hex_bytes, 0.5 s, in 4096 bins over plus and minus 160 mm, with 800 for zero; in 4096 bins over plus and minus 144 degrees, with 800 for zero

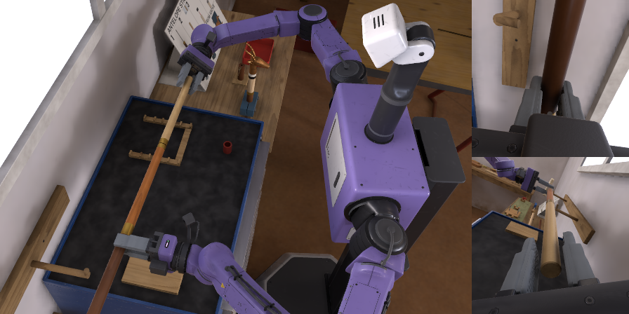R -81 1005 1009, -23 0 -97, -80 -57 18, 31. L -195 1007 508, -98 2 21, -2 -100 0, 22. Base. Camera 1237, 5 80 60, 100 -6 0

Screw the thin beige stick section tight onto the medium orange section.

8068028028017FE7FDE6B800800800800800800FF0800800800
